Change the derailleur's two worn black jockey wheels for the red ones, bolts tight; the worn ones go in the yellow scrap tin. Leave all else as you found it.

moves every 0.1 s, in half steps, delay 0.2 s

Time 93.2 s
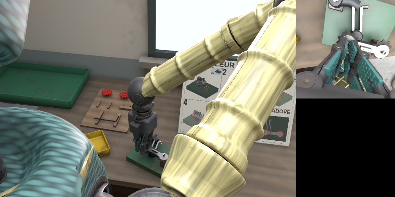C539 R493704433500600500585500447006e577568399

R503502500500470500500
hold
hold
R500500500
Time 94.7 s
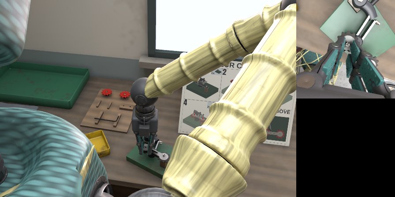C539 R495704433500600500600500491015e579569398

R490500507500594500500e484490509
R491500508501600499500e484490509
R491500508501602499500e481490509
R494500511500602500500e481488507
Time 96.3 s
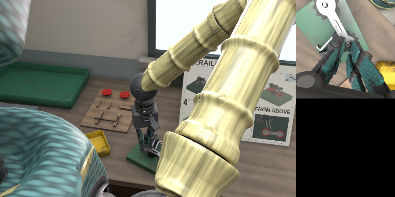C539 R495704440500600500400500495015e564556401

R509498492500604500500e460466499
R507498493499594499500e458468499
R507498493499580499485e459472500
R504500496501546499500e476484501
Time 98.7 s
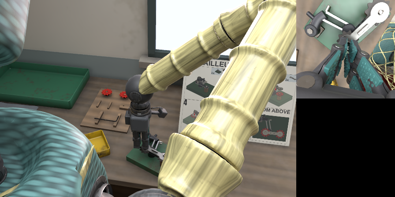C539 R491704437500600501487501401006e572564401

R510502490500396500500e520514492
R510502493500396500500e519514491
R511502495500400500500e516510491
R511502497500408500500e513510493
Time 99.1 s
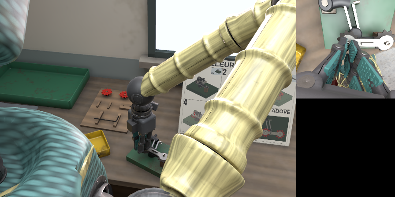C539 R492704434500600500569500428006e576567400

R508502500500426500500e510510496
R504502502500460500500
R501502501501486499500
hold
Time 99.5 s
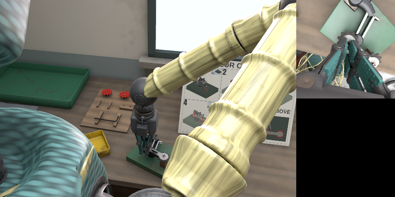C539 R494704433500600500599500486006e579569398

hold
R500500500500500500500
hold
hold
hold
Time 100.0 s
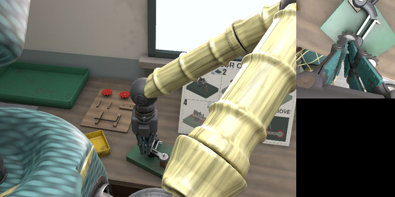C539 R495704433500600500600500492006e579568398

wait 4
R500500500500500500510
R500500500500500500508
hold
hold
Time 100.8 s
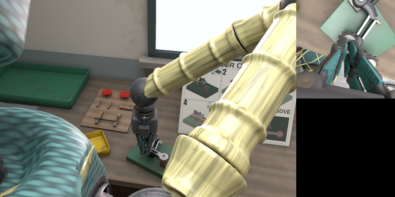C539 R495704433500600500600500492007e579568397

R497500500500502500500
R496500501500526500500
R493502504500560500500e488496508
R491502505500584500500e488498508
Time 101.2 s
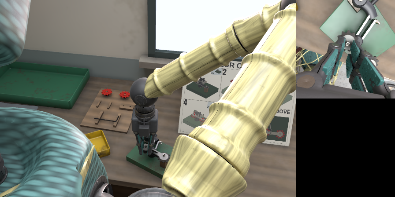C539 R495704433500600500600500491015e579568398

R489500505500596500500e486492508
R490498507500600500500e480486508
R493498510500600500500e479488509
R494500511499602499500e481490509
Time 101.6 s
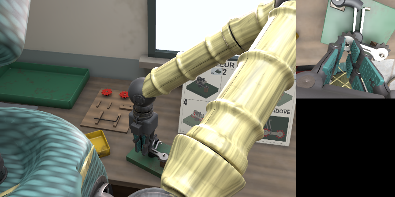C539 R493704434500600500578500437015e576567399

R497500511499604499500e483490508
R498500513501604499500e483488505
R500500511501606499500e482486504
R503500511500606500500e483484502
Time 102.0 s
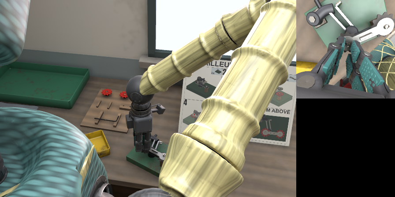C539 R492704436500600500511500401015e572565401

R505498511500606500500e484482501
R510500510500606500500e482480501
R511500506500604500500e480478499
R510498505501604499500e479474498
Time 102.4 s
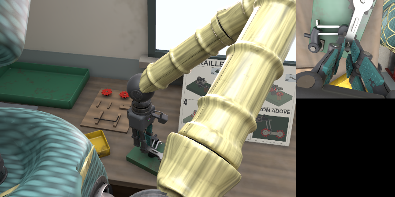C539 R492704439500600500443500418015e568561402

R511498503501606499500e476474498
R513500499500606500500e476474498
R511500497500606500500e473472498
R511500495500606500500e465468498
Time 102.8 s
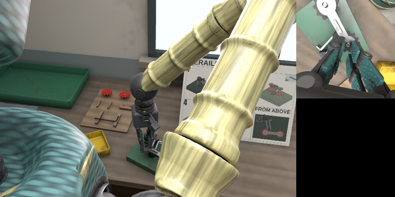C539 R495704440500600501400500494015e563556401

R510498493500604500500e460466499
R507498493499594499500e459466500
R504500493499578499485e460472502
R503500494500546500500e475484499
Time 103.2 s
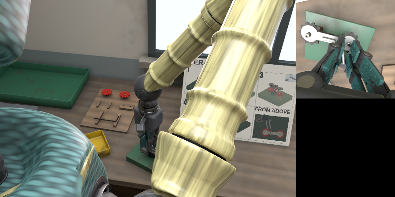C539 R497704439500600500427500568015e556549401

R501498499
R501498499500502500500
R500498500500494500500
R497498503500464500500e521514499
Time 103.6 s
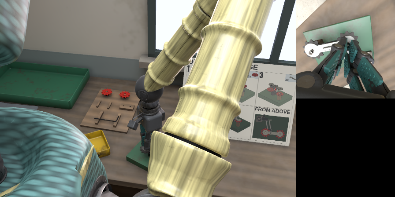C539 R498704438500600500457500590007e550545401

R496498507500432500500e538526500
R493498507500412500500e547534500
R491498505500400500500e547536500
R489498503499394501500e541534500
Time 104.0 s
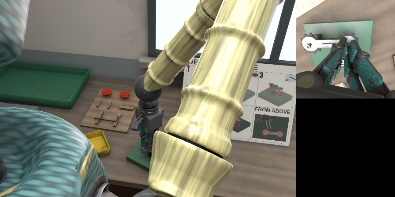C539 R498704439500600500441500581007e554548401

R487498501499394501500e535532500
R487498498500394503500e534532498
R487498495500394503500e531528498
R489500494500394500500e525526501
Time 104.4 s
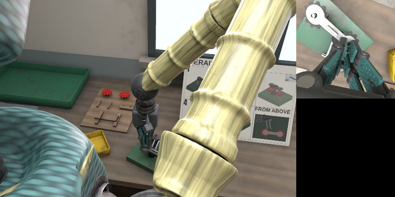C539 R495704440501600500400501508007e562555402

R492500491500394500500e521524499
R493500490499394501500e523524498
R495500489499394501500e520520498
R496500487500394500500e517518498
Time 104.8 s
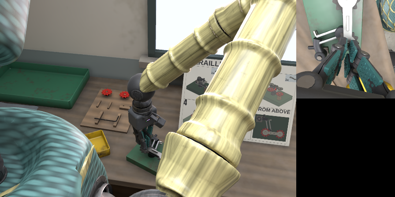C539 R492704439500600501426501433007e567560402

R499500487499394499500e518516496
R502500487499394499500e520516495
R505500487499396501500e520514492
R506500489499398501500e520512492
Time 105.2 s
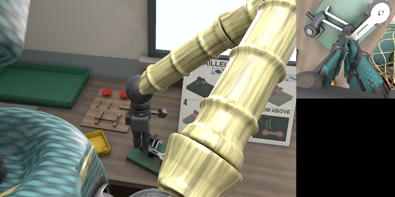C539 R491704437500600500498500400007e571564401

R507500490500398500500e517510492
R509500492500400500500e517510492
R510500493500402500500e519510491
R510500496500410500500e514506492
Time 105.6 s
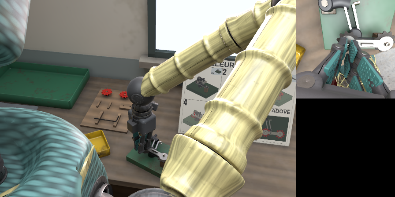C539 R492704434500600500570500428007e576567400

R509500497500428500500e513506493
R504500499500460500500
hold
hold
